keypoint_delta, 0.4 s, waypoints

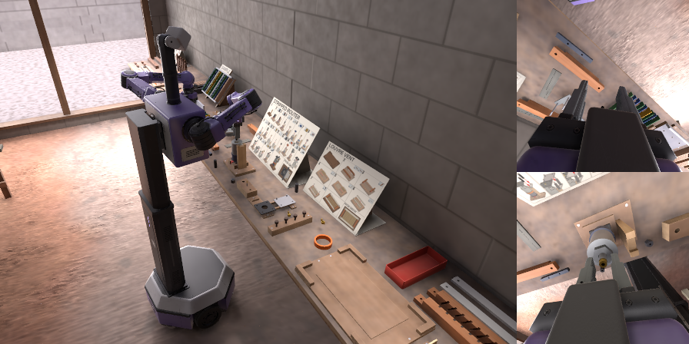R -134 922 1905, 0 100 0, 29 0 -96, 30. L -433 879 2168, 0 100 1, -86 0 52, 52. Base. Camera 1131, 0 52 85, 100 1 0

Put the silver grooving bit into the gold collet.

R503480488 L500500500 B500500500
